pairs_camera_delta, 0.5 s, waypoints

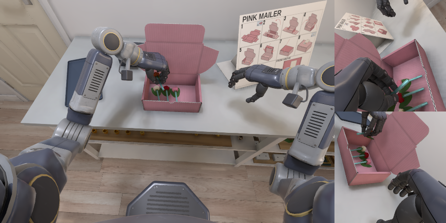R 256 -69 534, -13 39 91, -66 -72 21, 62, tips 15 9 124, 21 86 125, 4 85 125, -13 86 122, -27 88 109. L -29 -118 593, 10 43 90, -96 27 -2, 3, tips 14 -36 125, 21 -55 126, 4 -53 125, -12 -57 122, -28 -52 109. Base. Camera 564, 0 -53 -85

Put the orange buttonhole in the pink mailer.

R: position x=+0 y=+0 z=+0 rotation rx=+0.2 ry=-0.5 rz=-0.5 grip=+1 thumb thumb_x=+0 thumb_y=-1 thumb_z=+0 index index_x=+0 index_y=+0 index_z=+0 ring ring_x=+0 ring_y=+0 ring_z=+0 little little_x=+0 little_y=-1 little_z=+0 | L: position x=+104 y=+11 z=+20 rotation rx=+5.7 ry=+8.9 rz=+13.5 grip=-3 thumb thumb_x=+0 thumb_y=-11 thumb_z=-3 index index_x=+0 index_y=+7 index_z=-2 middle middle_x=+0 middle_y=+1 middle_z=-1 ring ring_x=+0 ring_y=+2 ring_z=-1 little little_x=+0 little_y=+1 little_z=+0 | base forward=+0 left=+0 turn_left=+0.0
